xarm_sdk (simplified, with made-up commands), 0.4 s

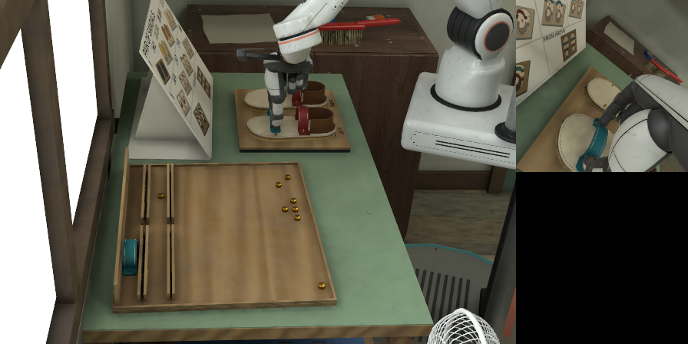R 484 208 66, 0 -2 -100, 37 -93 1, 36, tips 22 27 176, 22 106 178, 9 63 92, -14 59 82, -31 59 74. Base. Camera 86 1765 923, 23 -81 -54, -96 -29 4
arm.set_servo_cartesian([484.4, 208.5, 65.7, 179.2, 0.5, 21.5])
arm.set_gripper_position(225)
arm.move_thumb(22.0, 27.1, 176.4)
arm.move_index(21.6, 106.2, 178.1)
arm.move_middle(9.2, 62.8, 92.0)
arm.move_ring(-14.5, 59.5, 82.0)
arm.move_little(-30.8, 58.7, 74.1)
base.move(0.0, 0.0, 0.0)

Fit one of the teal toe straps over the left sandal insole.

arm.set_servo_cartesian([483.9, 209.0, 58.8, 179.2, 0.5, 21.5])
arm.set_gripper_position(131)
arm.move_thumb(22.1, 33.4, 175.4)
arm.move_index(22.0, 100.2, 177.4)
arm.move_middle(9.2, 62.5, 92.2)
arm.move_ring(-14.7, 58.9, 82.1)
arm.move_little(-30.0, 58.2, 74.4)
